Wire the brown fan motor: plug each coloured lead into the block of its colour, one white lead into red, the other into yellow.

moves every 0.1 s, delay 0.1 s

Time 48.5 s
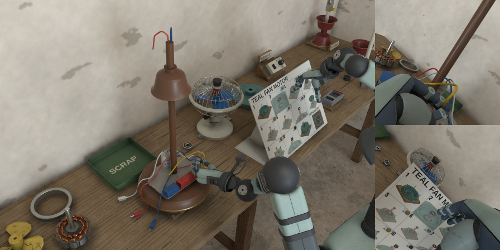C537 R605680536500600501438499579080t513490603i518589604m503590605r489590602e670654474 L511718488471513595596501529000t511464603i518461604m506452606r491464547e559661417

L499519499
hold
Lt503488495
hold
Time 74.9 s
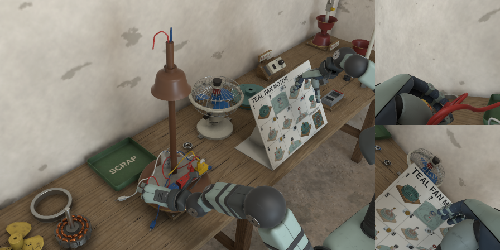C537 R605681537500600500438500579080t513490603i518589604m503590605r489590602e670654474 L472718456451555568586545524007t513472605i520453605m506453605r492464547e548657390

L523492495516497500500
L523495497515498499500
L523498498514499499500
L522501501513500499500
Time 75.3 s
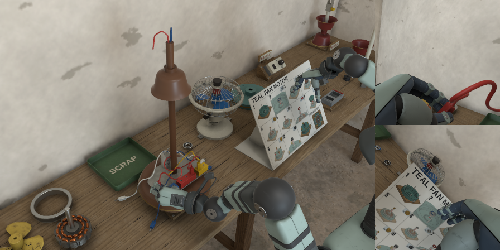C537 R605681537500600501438500579080t513490603i518589604m503590605r489590602e670654474 L482715455448538576584539538007t513472605i520453605m506453605r492464547e554656397

L521503503512501498500
L521503504512501498500
L521504505512502497500
L521506508512503496500
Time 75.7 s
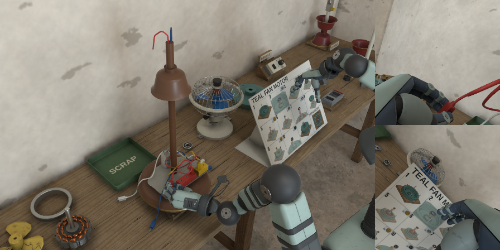C537 R605681537500600500438500579080t513490603i518589604m503590605r489590602e670654474 L491715457450525583585530543007t513472605i520453605m506453605r492464547e560658410

L520507510513504495500e523513536
L519507511515504494500e525513535
L516506512515504493500e517512526
L512505515513504493500
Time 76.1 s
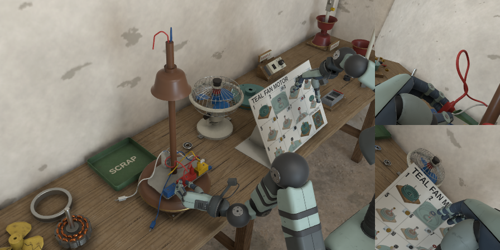C537 R605681537500600500438500579080t513490603i518589604m503590605r489590602e670654474 L500718463457510589590514542007t513472605i520453605m506453605r492464547e569664425

L507503517510504494500
L501502518508503495500
L497500517505502497500
L496499515e488499496
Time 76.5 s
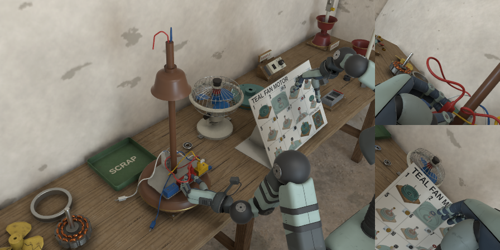C537 R605681537500600500438500579080t513490603i518589604m503590605r489590602e670654474 L502719471462501592592501538007t513472605i520453605m506453605r492464547e567665426

L496498511e486499494
L497499507e490500496
L499499503e495500499
L500499501
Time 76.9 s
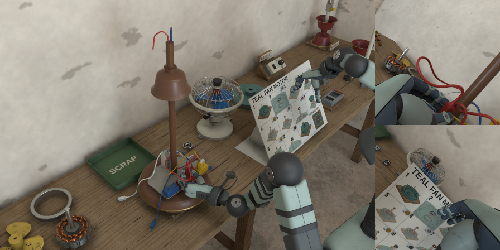C537 R605681537500600500438500579080t513490603i518589604m503590605r489590602e670654474 L500719476462500593593501538007t513472605i520453605m506453605r492464547e564665425

hold
hold
hold
hold
L500500498500500499500
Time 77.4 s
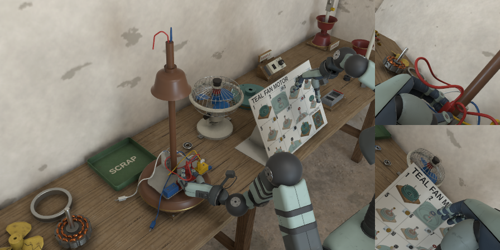C537 R605681537500600500438500579080t513490603i518589604m503590605r489590602e670654474 L500719476462500593593501538007t513472605i520453605m506453605r492464547e564665425

L501500497500500498500
L501501498
L501501499500500499500
L500502499
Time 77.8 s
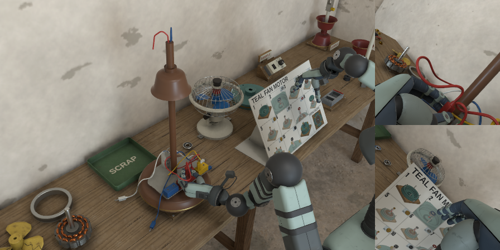C537 R605681537500600500438500579080t513490603i518589604m503590605r489590602e670654474 L501719476462501593593499538007t513472605i520453605m506453605r492464547e563664424

L500503499
L500504499
L500504499
hold
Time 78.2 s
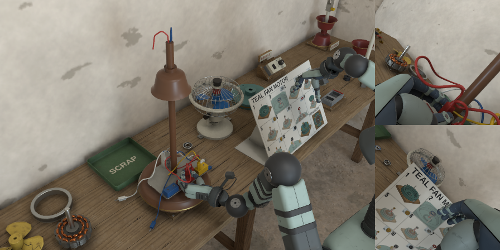C537 R605681537500600500438500579080t513490603i518589604m503590605r489590602e670654474 L500721476462501593593499538007t513472605i520453605m506452605r492464547e563666425

L500501499
hold
hold
L501502499
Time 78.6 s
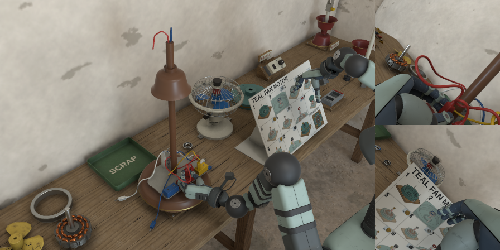C537 R605681537500600500438500579080t513490603i518589604m503590605r489590602e670654474 L500721476462501593593499538007t513472605i520453605m506452605r492464547e563666426

L501505498
L502507498
L502506499
L502505499
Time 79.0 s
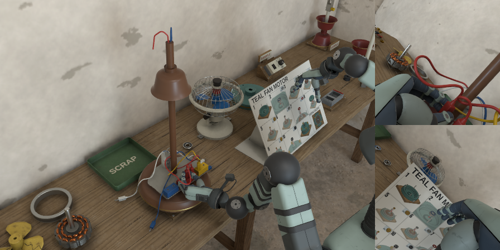C537 R605681537500600500438500579080t513490603i518589604m503590605r489590602e670654474 L501723476462501592592499538007t514472605i520453605m506452606r492464547e563667428

L501504499500500499500
hold
hold
L501502499t500486495i498507497m499507496
L501501499t500495499i499503499m500503499
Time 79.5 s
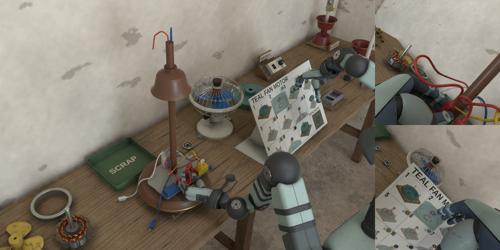C537 R605681537500600500438500579080t513490603i518589604m503590605r489590602e670654474 L501723476462500592592499538007t514472605i520453606m506452606r492464547e563668428

L500500499t500501500i500499500m500499500
L500498498499500499500
L500493499496500499500t500501500i500499500m500499500
L500488501492500498500i500499500m500499500
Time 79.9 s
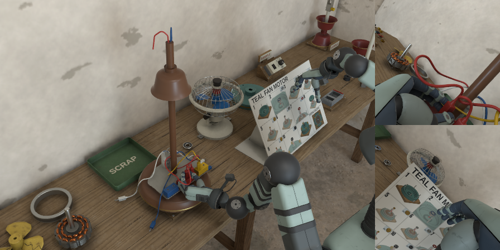C537 R605681537500600500438500579080t513490603i518589604m503590605r489590602e670654474 L501722476462502592592498538011t514474605i520451606m506450606r492464547e563665424

L500485502491500498500t500503500i500497500m500497500
L500486502491501498500t500504500i500496500m500496500
L500491502t500503500r500500501
Lt500500499r500501504
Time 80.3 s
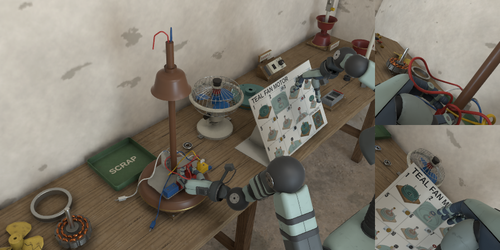C537 R605680537500600500438500579080t513490603i518589604m503590605r489590602e670654474 L500717477462515591592500538017t513477605i520448606m506447606r492464547e561658412

Lm499499500r500502505
Lt499498500m499500499r500502505
Lr500501504
Lr500500503
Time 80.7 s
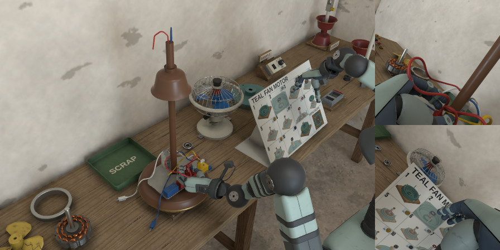C537 R605681537500600500438500579080t513490603i518589604m503590605r489590602e670654474 L500717477462515591593500538017t513476604i520447606m506446606r492466553e561658412

hold
L500500498
hold
hold
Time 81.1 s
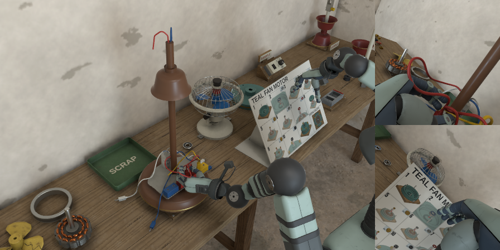C537 R605681537500600500438500579080t513490603i518589604m503590605r489590602e670654474 L500717477462515591593500538016t513475605i520447606m505446605r492466555e561658412

hold
Lt500496500i500505500m500503500
Lt500494500i500506500m500505500
Li500507500
Lt500495500i499507500m500505500
Lt500494500i499507499m500501500
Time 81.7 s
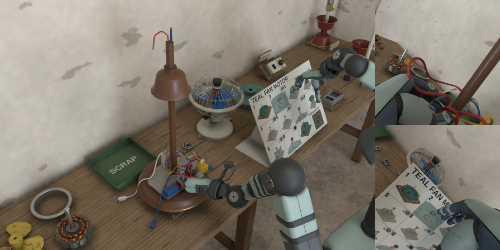C537 R605681537500600500438500579080t513490603i518589604m503590605r489590602e670654474 L500717477462515591592500538006t513470605i520453606m505450605r492466555e561658412

Lt500494500i500508499
Li500506498m500499499
L500500499t501491497i499505498m500506498
L500501500t501486495i497507497m499509497r500500498
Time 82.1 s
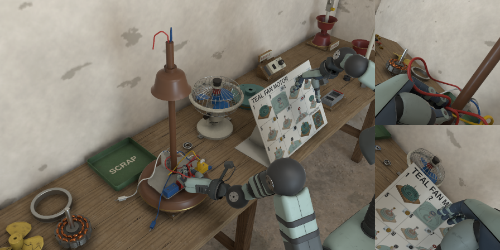C537 R605681537500600500438500579080t513490603i518589604m503590605r489590602e670654474 L500717477462515591593500538002t512469606i521459605m506450605r492466555e561658412

L500503500t501488496i498505498m499508498
L501505500t501487496i498505498r500500497
L500508500t501485495i498505498m500507498
L500512500499500499500t502484494i498506498m500508497r500500498
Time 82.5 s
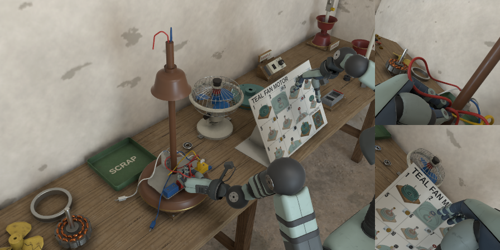C537 R605680537500600501438499579080t513490603i518589604m503590605r489590602e670654474 L500718477462515592593501538000t512469606i520460605m505452606r492466553e561659413

L499513500t502482493i498507497m499509496r500500498
L500514500t501481492i497508496m499510495r500500498
L500516500t500480492i496510496r500500498
L499516499m499511494r500499498
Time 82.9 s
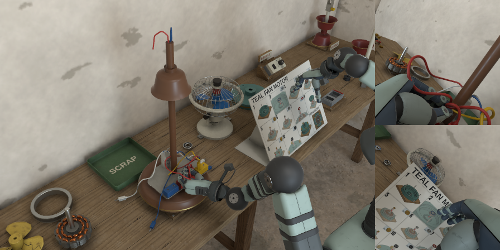C537 R605680537500600501438499579080t513490603i518589604m503590605r489590602e670654474 L500720477462514592593501538000t517465605i521458605m506451607r492466550e561661417

Lr500499498
hold
hold
Lm499511495r500499499
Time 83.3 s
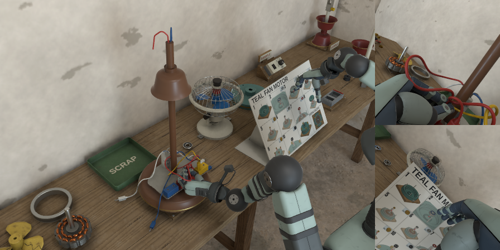C537 R605681537500600500438499579080t513490603i518589604m503590605r489590602e669654474 L500721477462514592593501538000t521465605i522456606m506452606r492465548e560661418

L500504498t493485494i495511496m499510496
L500491498t493487495m499509496
L500486498t493488495i496510496m499508496r500499499
L501489497t496489496i497508497
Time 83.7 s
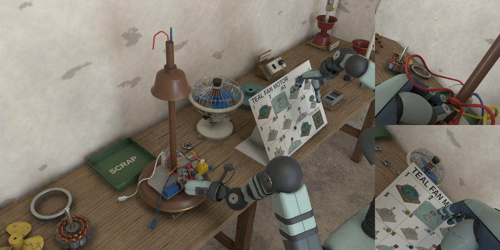C537 R604681537500600500438500579080t513490603i518589604m503590605r489590602e669654474 L500719478462516591592500538000t516465605i520459605m505452606r492464547e561659413

Lt499490496i499504498m500507497
Lt500490497m500506497
L501495498
hold
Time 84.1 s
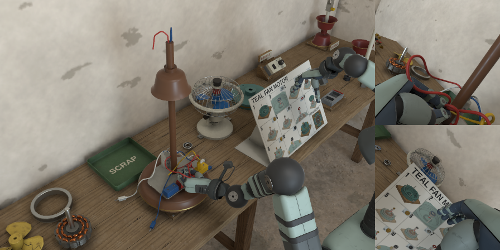C537 R605681537500600500438500579080t513490603i518589604m503590605r489590602e670654474 L500718477463516591593500538000t511467605i520462604m506453606r492463547e561658412

L501497498t503488496r500500501
L501505498t504482494i498505498m499509496
L501512498t504480492i497506497m499510495
L501512498
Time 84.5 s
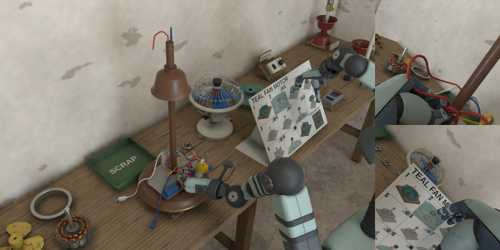C537 R605680537500600501438500579080t513490603i518589604m503590605r489590602e670654474 L500718477462515591593500538000t512466605i520463604m506453606r492463547e561659414

Lt502481492
Li498508496r500500499
hold
Lt502482493
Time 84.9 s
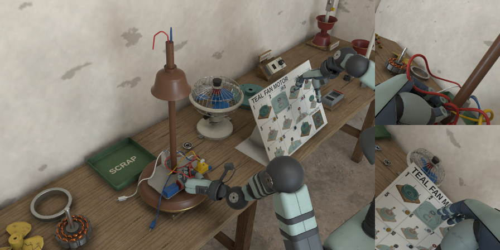C537 R605681537500600500438500579080t513490603i518589604m503590605r489590602e670654474 L500719478462514592593501538000t514464605i521460605m506452606r492463547e561660415

L500505498t500490495i498503498m499506496r500501502
L500500497t499506499i500491501m500495498r500502505
L501497494t499518500i500481501m500487499r500502505
L503496489t499520500i500479500m500486499r500501505
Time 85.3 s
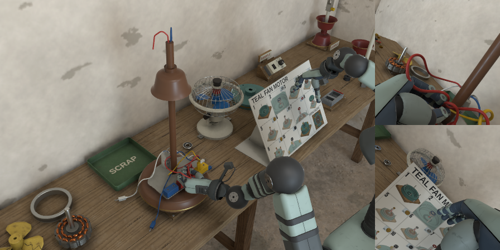C537 R605681537500600500438500579080t513490603i518589604m503590605r489590602e670654474 L500719477462516591592500538006t514469604i521453605m506448605r492465551e561659413

L506495485497498501500t499518500i499484500r500501505
L507495483494497501500t500508500
L506495484490495501500t500502500i499498500m500499500
L505495485486493501500
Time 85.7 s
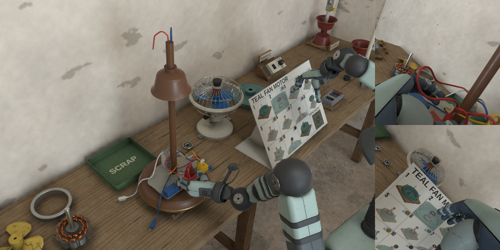C537 R605681537500600500438500579080t513490603i518589604m503590605r489590602e670654474 L503717470458523588591505542035t513485604i520437605m506437605r492466555e566655409

L502495490481491502500
L498496494477490501500
L494496496476491499500
L491497497476494498500
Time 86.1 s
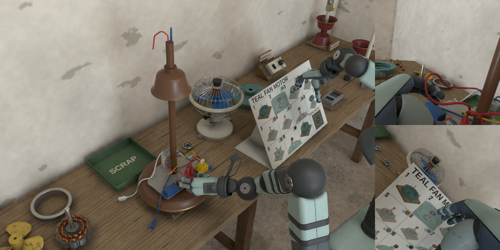C537 R605681537500600500438500579080t513490603i518589604m503590605r489590602e670654474 L502716467447550569584520550034t513484604i520438605m506437605r492466556e572653406

L488497496476496496500
L485497494476499495500
L481497492478503494500
L478497491479506494500
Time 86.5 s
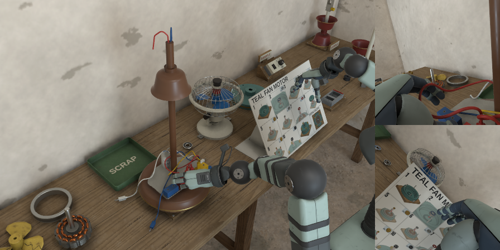C537 R605681537500600500438500579080t513490603i518589604m503590605r489590602e670654474 L495715464451574546585530542034t513484604i520438605m506437605r492466556e569653404

L476498491481510494500
L474499491484513493500
L470499492486516494500
L468500493487518495500t500499500
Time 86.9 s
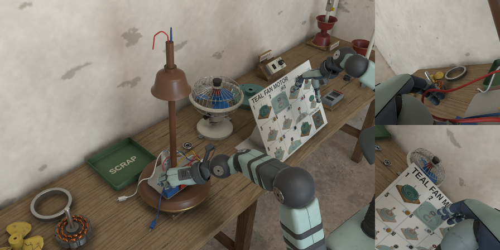C537 R605681537500600500438500579080t513490603i518589604m503590605r489590602e670654474 L484715460467589532594528518034t513484604i520438605m506437605r492466556e560653397

L466502497488520496500
L464503501489522496500
L463505505490523497500
L463508508491524499500
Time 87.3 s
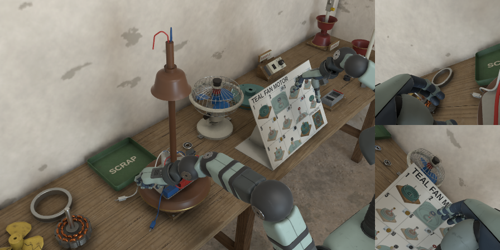C537 R605681537500600500438500579080t513490603i518589604m503590605r489590602e670654474 L468718459483596524596521482033t513484604i520438605m506437605r492466556e547658392

L463510512492525500500
L465512516493525501500
L468516519494525502500
L471518521494525502500
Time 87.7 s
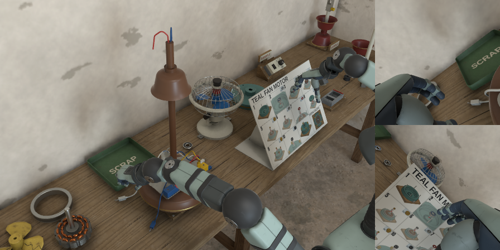C537 R605681537500600501438500579080t513490603i518589604m503590605r489590602e670654474 L452724466491598517582517445033t513483604i520438605m506437605r492466556e531670397

L477521521495524503500
L481526521495523504500
L486530517496522504500
L491534513497520504500
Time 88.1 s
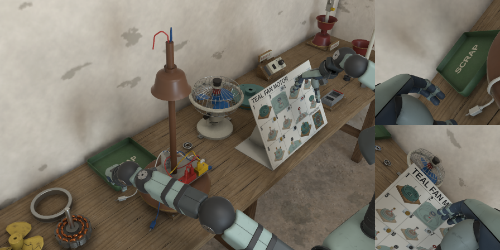C537 R605681537500600501438500579080t513490603i518589604m503590605r489590602e670654474 L443736474493599511556513418033t513483604i520438605m506437605r492466556e519690407

L495532508498516504500
L498528504498512503500
L501520502499508502500
L502514501500504502500
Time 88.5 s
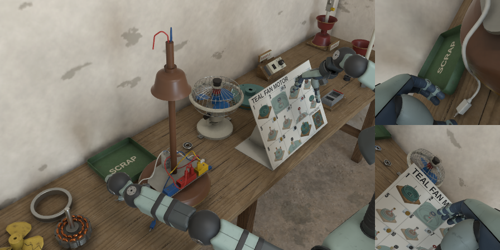C537 R604681537500600501438500579080t513490603i518589604m503590605r489590602e670654474 L441749477491599509538512408033t513483604i520438605m506437605r492466556e515707411

L502506500
L502501499500500500500
L502499499
hold
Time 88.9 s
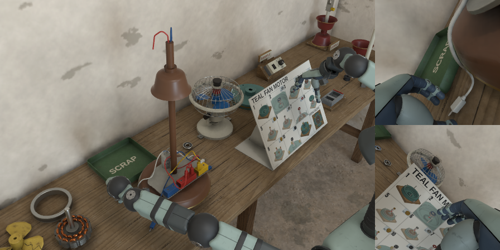C537 R605680536500600501438500579080t513490603i518589604m503590605r489590602e670654474 L441751477490599509536512408033t513483604i520438605m506437605r492466556e515708411

Lt500499500i500501500
L503501502t500496500i500504500m500504500
L504505505i500504500
L505509506t500496500i500504500m500504500
L505511506t500496500i500504500m500504500
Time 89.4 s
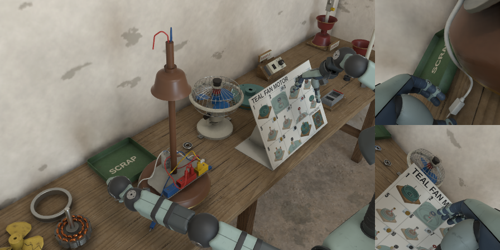C537 R605681537500600501438500579080t513490603i518589604m503590605r489590602e670654474 L441753479490599509536512408027t513480604i520441605m506441605r492466556e515710412

L505509504i500504500m500504500
L504506502t500497500i500504500m500504500
Lt500496500i500504500m500504500
L502500499i500504500m500504500
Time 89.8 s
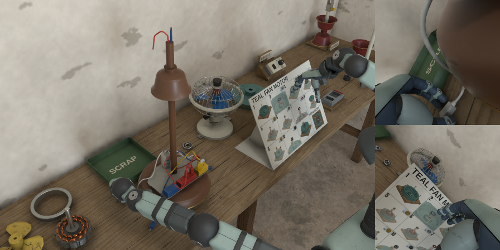C537 R605681537500600500438500579080t513490603i518589604m503590605r489590602e670654474 L442757481490599509536512408019t513477604i520446605m506445605r492466556e515711413

Lt500496500i500505500m500504500
Lt500496500i500505500m500504500
Lt500496500i500505500m500504500
Lt499500500i500502500m500504500
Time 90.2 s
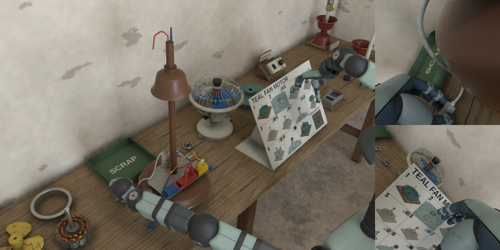C537 R605681537500600501438500579080t513490603i518589604m503590605r489590602e670654474 L442757481490599509536512408010t513473605i520451606m506450605r492466556e515711413

L503500499t500498499m500501499
Lt501491497i499504498m499503498r500500499
Lt502484495i499507497m499505497r500500497
Lt502483494i498508497m499507497
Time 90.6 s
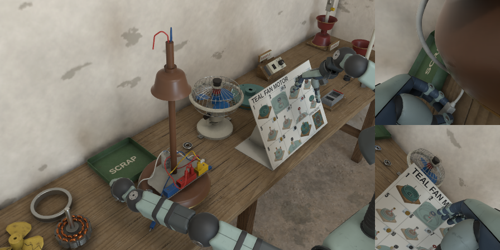C537 R605681537500600501438500579080t513490603i518589604m503590605r489590602e670654474 L443757481490599509536512408009t513472604i520452605m505451605r492466555e515710413

L502499499
Lr500500498
L502497499500499500500i499509497r500500498
L502494499501498499500r500500498
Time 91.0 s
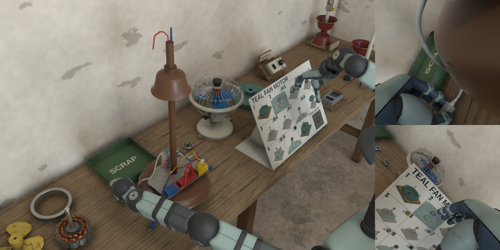C537 R605681537500600500438500579080t513490603i518589604m503590605r489590602e670654474 L443757480490599509536512408007t513471604i519451605m505451605r492466552e515709412

L502491499503496496500
L501488498504493494500m500507497r500500498
L501486498506489491500
L501484499509486488500
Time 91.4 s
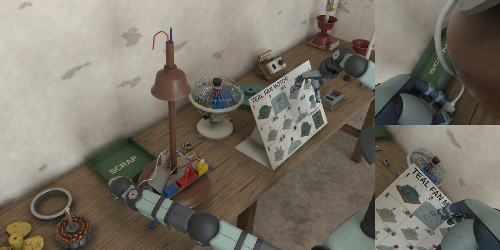C537 R604681537500600500438500579080t513490603i518589604m503590605r489590602e670654474 L443753480496599513545514412007t513471604i520452605m505451605r492466550e515707411

L501484498510483485500r500499498
L501485497511481484500
L501486497511480485500
L501487497511480485500
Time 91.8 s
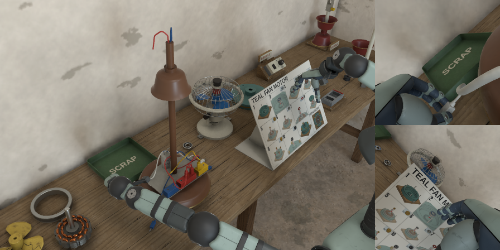C537 R604681537500600500438500579080t513490603i518589604m503590605r489590602e670654474 L443747480512594531570514430007t513471604i520452605m505451605r492465548e515701406

L502488497511480485500r500499499
L503488496510480485500
L503487495510479485500
L504488495510478486500
